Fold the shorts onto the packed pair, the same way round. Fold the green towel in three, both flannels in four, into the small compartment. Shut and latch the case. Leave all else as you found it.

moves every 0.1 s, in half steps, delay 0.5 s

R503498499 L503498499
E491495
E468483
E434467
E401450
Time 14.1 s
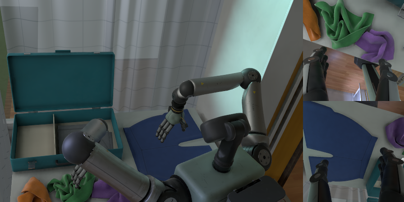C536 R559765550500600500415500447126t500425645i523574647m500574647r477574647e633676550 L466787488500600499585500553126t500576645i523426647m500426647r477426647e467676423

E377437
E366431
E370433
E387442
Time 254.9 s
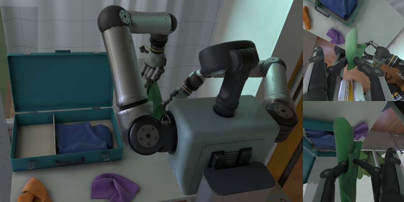C536 R544737552442574465551499414000t500488643i523587642m500506644r477578645e649653540 L524687544502600502574497567000t500509645i523417643m500492647r477422645e483597478

R531464515510506483500 L501496507502470496500
R532460517509506482500 L502496510503470495500
R530460517509506482500 L502498510504472495500e501506507
R530458517510506485500 L502498510502474496500
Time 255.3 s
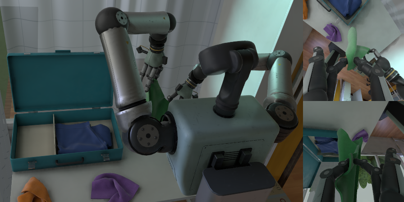C536 R551730556450582473546499411000t500488643i523587642m500506644r477578645e651644538 L524687547504600505558494581000t500509645i523417643m500492647r477422645e481599479

R530458516511506485500 L504496511502476496500
R530456516511508485500 L506498510503478495500
R528454516511508485500 L506498510503478495500
R528454516511506485500 L506498512503476495500
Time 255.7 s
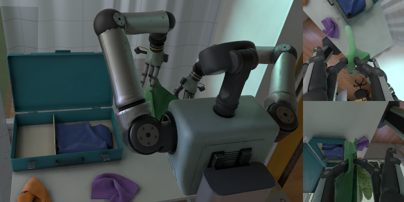C536 R559723560459589481542500409000t500488643i523587641m500506644r477578645e652636536 L525687550505600508538491592000t500509645i523417643m500492647r477422645e479601480

R528452516511506485500e484456483 L507498512501476494500
R527450517510508485500 L509496513500476496500
R528450516510508485500 L509496513502476496500
R526452515511506485500 L509498513503478495500
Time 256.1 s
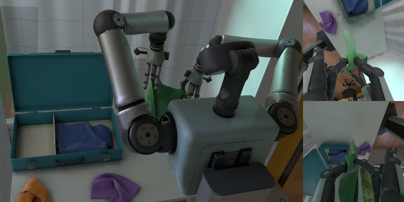C536 R566714565469594490537503407000t500488643i523587641m500506644r477578645e652627533 L526687553506599510520488597000t500509645i523417643m500492647r477422645e479602481

R524454514511506487500 L510498511503480495500
R521458512508506488500 L509498509502482496500
R517462510508504488500 L507498508502484496500
R514466509507504490500 L505498507502486496500
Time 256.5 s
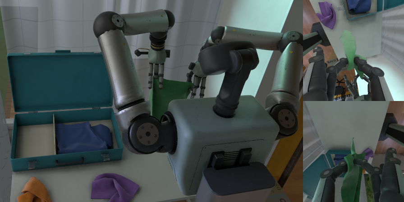C536 R572704569479598499532506406000t500488643i523587641m500506644r477578645e651619529 L528686556508599512502487599000t500509645i523417643m500492647r477422645e480604483

R514470507506504492500 L505498507501488498500
R511476505505502494500 L506498505501490498500
R510480503504502495500 L505496503501492498500
R508482502504502497500 L504496502501494498500
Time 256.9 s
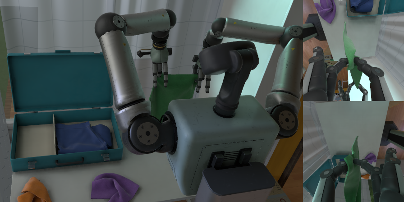C536 R578694573488599507529510405000t500488643i523587641m500506644r477578645e649612525 L530686559509598515486486598000t500509645i523417643m500492647r477422645e480606485

R504488500502502496500
R501494498 L501500498500498500500
L499500497
R499498497
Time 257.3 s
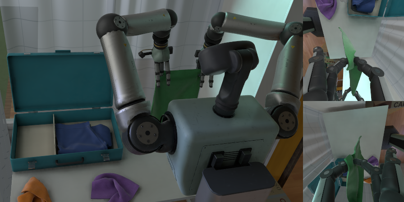C536 R581688575494599512527513405000t500488643i523587641m500506644r477578645e646608523 L531686562509598517476486596000t500509645i523417643m500492647r477422645e481607487

hold
hold
hold
hold
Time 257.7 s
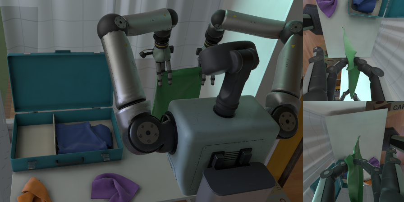C536 R582686576497599513526514404000t500488643i523587641m500506644r477578645e645607522 L532686562510598517473486595000t500509645i523417643m500492647r477422645e482607487

hold
hold
B504501500
B513503500
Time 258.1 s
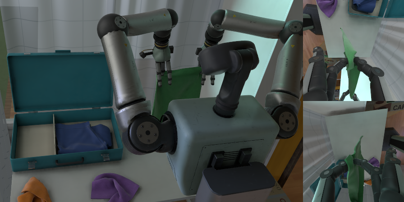C536 R582686576497599513526514404000t500488643i523587641m500506644r477578645e645607522 L532686562510598517473486595000t500509645i523417643m500492647r477422645e482607487

B524506499
B534509499
B538510499
B537510500
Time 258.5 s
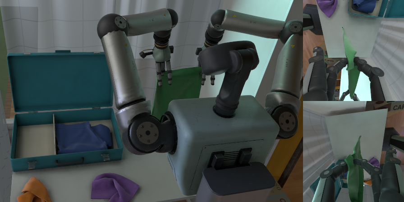C536 R582686576497599513526514404000t500488643i523587641m500506644r477578645e645607522 L532686562510598517473486595000t500509645i523417643m500492647r477422645e482607487

B529508500
B519505500
hold
hold
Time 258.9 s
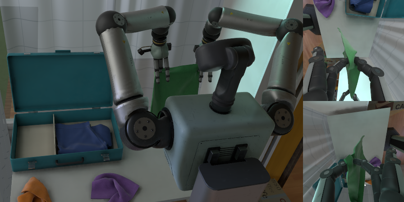C536 R579686583496599514526514404000t500488643i523587641m500506644r477578645e640607531 L528686570509598518474485595000t500509645i523417643m500492647r477422645e478607496

hold
hold
hold
hold
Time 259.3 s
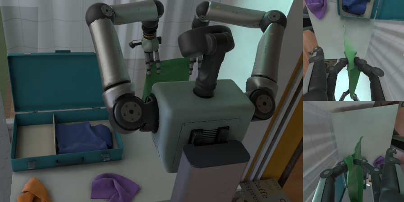C536 R570687598497599513526513404000t500488643i523587641m500506644r477578645e635606542 L519687584510598517473487595000t500509645i523417643m500492647r477422645e470607507

hold
hold
hold
hold
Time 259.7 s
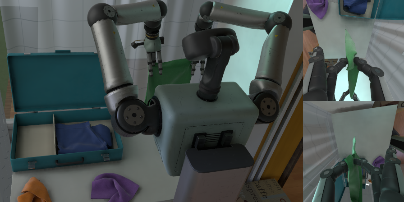C536 R572685594496599514526514404000t500488643i523587641m500506644r477578645e635606542 L522685580509598518474485595000t500509645i523417643m500492647r477422645e471607507

hold
hold
R496502503
hold
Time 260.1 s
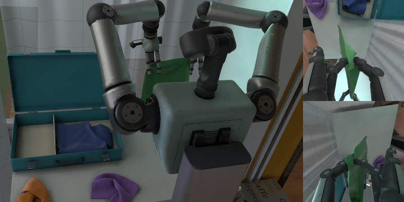C536 R571687597497599513526513404000t500488643i523587641m500506644r477578645e634607542 L520687583510598517473486595000t500509645i523417643m500492647r477422645e471607507

hold
R501504494e495508502 L501504494e503510504
R501516494e495520502 L501516494e503522504
R500530496e494534504 L500530496e505536504
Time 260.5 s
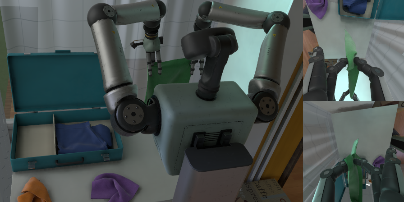C536 R572686595496599513526514404000t500488643i523587641m500506644r477578645e634607542 L521686582510598517473486595000t500509645i523417643m500492647r477422645e471607507

R499540497e496544505 L498542499e504544506
R500550500e497548507 L498552499e501548507
R501546498e496546505 L499546497e502546505
R500544496e496546505 L500542496e503546504
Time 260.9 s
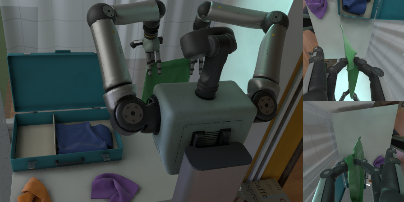C536 R571687596497599513526514404000t500488643i523587641m500506644r477578645e634607542 L521687582510598517473486595000t500509645i523417643m500492647r477422645e471608507

R499540493e494544504 L500538496e503544504
R501538494e494542504 L500540496e503544504
R499538497e494542504 L499540497e503544504
R499538497e494544504 L499538497e503544504
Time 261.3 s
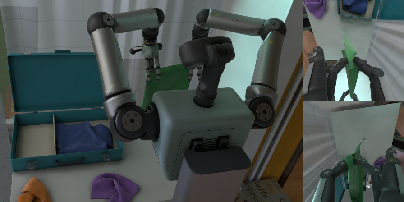C536 R571696596497599513526514404000t500488643i523587641m500506644r477578645e634615542 L521696582510598517474486595000t500509645i523417643m500492647r477422645e470616508

R499538497e494544504 L499538497e503544504
R499538497e495542502 L499538497e503544504
R499540497e495542502 L500540496e503544504
R500538496e495542502 L500538496e504542502
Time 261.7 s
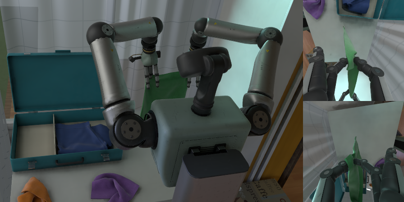C536 R571704596497599513526514404000t500488643i523587641m500506644r477578645e634625543 L521704582510598517474486595000t500509645i523417643m500492647r477422645e470625508

R500536496e495544502 L500538496e505542503
R499532497e493542501 L499532497e506542501
R499520497e492530498 L499520497e506532501
hold
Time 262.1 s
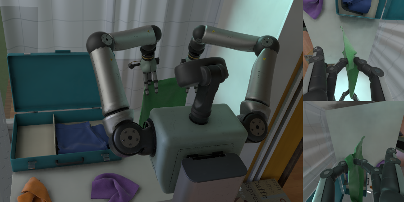C536 R571714596497599513526514404000t500488643i523587641m500506644r477578645e634634543 L521714582510598517474486595000t500509645i523417643m500492647r477422645e470634508

hold
hold
hold
hold
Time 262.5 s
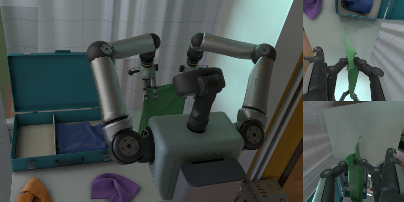C536 R571722596497599513526514404000t500488643i523587641m500506644r477578645e634642542 L521723582510598517473486595000t500509645i523417643m500492647r477422645e471643507

hold
R501500498
hold
hold
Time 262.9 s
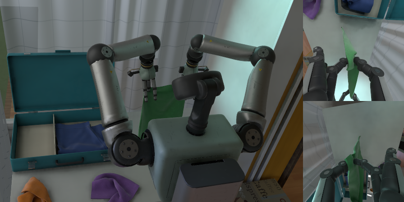C536 R571723596497599513526514404000t500488643i523587641m500506644r477578645e634644542 L521723582510598517474486595000t500509645i523417643m500492647r477422645e471645507

hold
hold
hold
hold
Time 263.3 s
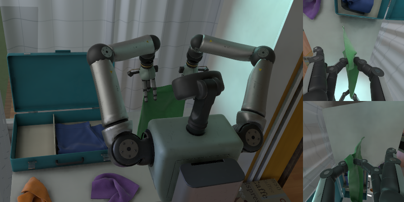C536 R571724596497599513526514404000t500488643i523587641m500506644r477578645e634644542 L521724582510598517473486595000t500509645i523417643m500492647r477422645e471645507

hold
hold
hold
hold
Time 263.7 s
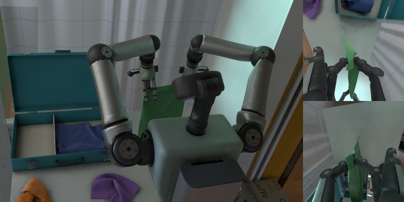C536 R571724596497599513526514404000t500488643i523587641m500506644r477578645e634644542 L521724582510598517474486595000t500509645i523417643m500492647r477422645e471645507

hold
hold
hold
hold
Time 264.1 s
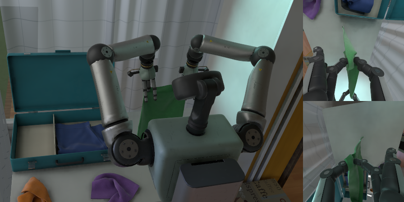C536 R571724596497599513526514404000t500488643i523587641m500506644r477578645e634644542 L521724582510598517473486595000t500509645i523417643m500492647r477422645e471645507

hold
hold
hold
hold
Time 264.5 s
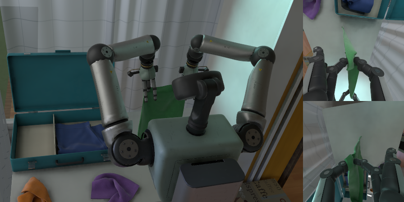C536 R571724596497599513526514404000t500488643i523587641m500506644r477578645e634644542 L521724582510598517473486595000t500509645i523417643m500492647r477422645e471645507

hold
hold
hold
hold
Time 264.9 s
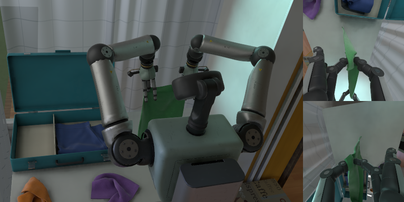C536 R571724596497599513526514404000t500488643i523587641m500506644r477578645e634644542 L521724582510598517473486595000t500509645i523417643m500492647r477422645e471645507

hold
hold
hold
hold
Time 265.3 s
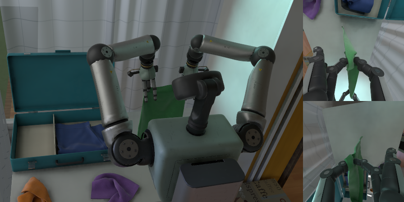C536 R571724596497599513526514404000t500488643i523587641m500506644r477578645e634644542 L521724582510598517473486595000t500509645i523417643m500492647r477422645e471645507

hold
hold
hold
hold
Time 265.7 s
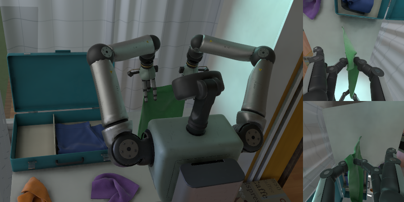C536 R571724596497599513526514404000t500488643i523587641m500506644r477578645e634644542 L521724582510598517473486595000t500509645i523417643m500492647r477422645e471645507

hold
hold
hold
hold
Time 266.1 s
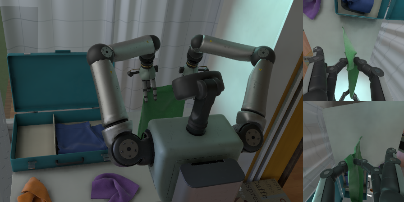C536 R571724596497599513526514404000t500488643i523587641m500506644r477578645e634644542 L521724582510598517473486595000t500509645i523417643m500492647r477422645e471645507

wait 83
R499498497
R498498499 L497498501
R496498503 L498498504
R496498509503500499500 L497500507
R494498513 L495500511502500501500
R493500514503500499500 L492498516
R491500518503500499500 L491498520503500499500
R490500526504500497500 L490500526504500500500
R487500532506500496500 L487502532505498503500
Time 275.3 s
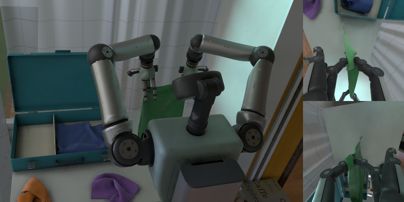C536 R571724597497599513526514404000t500488643i523587641m500506644r477578645e634644542 L521724583510598517474486595000t500509645i523417643m500492647r477422645e471645507

R484502539508502497500 L484500539505498503500
R481502544510502498500 L481502544508500502500
R484504539511500496500 L484506539508500502500
R487506527512500494500 L487508527508498502500
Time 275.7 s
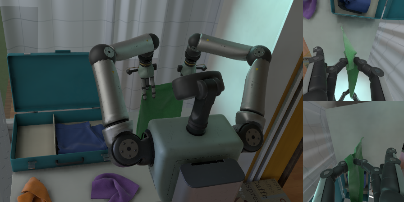C536 R569724601497599515526515405000t500488643i523587641m500506644r477578645e631644543 L519724588510598519474484595000t500509645i523417643m500492647r477422645e472646509

R492512512509500495500 L494510513508498502500
R496516498506500496500 L499516497506500501500
R502524486 L503524484
R505530476503500499500 L505530476
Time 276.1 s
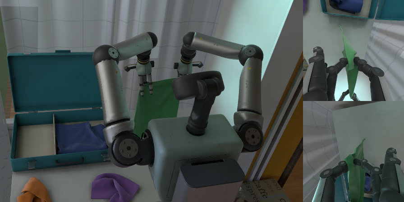C536 R566725611500598521526520406000t500488643i523587641m500506644r477578645e623646545 L516725597508597523473480594000t500509645i523417643m500492647r477422645e475647511

R509538467 L508538469
R509542462498500499500 L508540464498500499500
R510540460 L510540460
R510538460e515510505 L510538460498500499500
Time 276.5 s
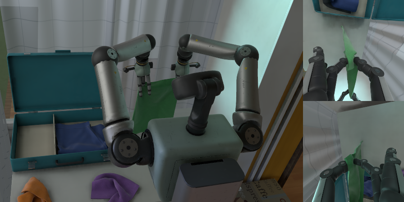C536 R565728613503596526527524407000t500488643i523587641m500506644r477578645e619647547 L515728600507596527473475593000t500509645i523417643m500492647r477422645e475649513

R510534460e514508502 L509534462e489508499
R511534459497500501500 L510534460498500499500
R510532460 L511534459
R510534460498500499500 L510536460498500499500
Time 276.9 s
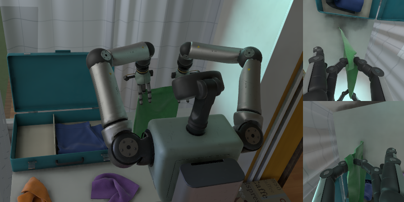C536 R566737607504597526527524407000t500488643i523587641m500506644r477578645e624649548 L516737593507596527473476593000t500509645i523417643m500492647r477422645e470652512

R510534460498500499500 L510536460
R510534460 L510534460498500499500
R511534459498500499500 L511532459497500501500
R511532459 L511534459
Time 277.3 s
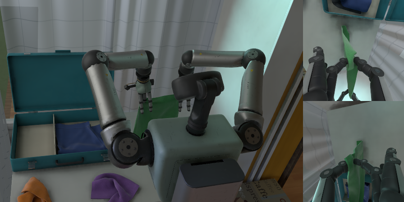C536 R569745599504597525527523406000t500488643i523587641m500506644r477578645e628651548 L518745585508596526473477594000t500509645i523417643m500492647r477422645e466654511

R511534459498500499500 L511536459498500499500
R510534460496500500500 L510534460496500498500
R510534460e502510505 L509534462
R510534460498500499500e499510506 L510536460496500498500
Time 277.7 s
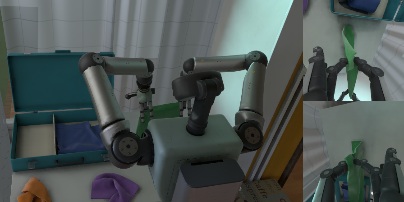C536 R571753591504597524527522406000t500488643i523587641m500506644r477578645e632654549 L521753577508597525473478594000t500509645i523417643m500492647r477422645e463657512

R510532460496500498500 L510534460
R510534460 L510534460498500499500
R509534462498500499500 L509534462496500500500e505514509
R510536460496502498500 L509534462e505514509
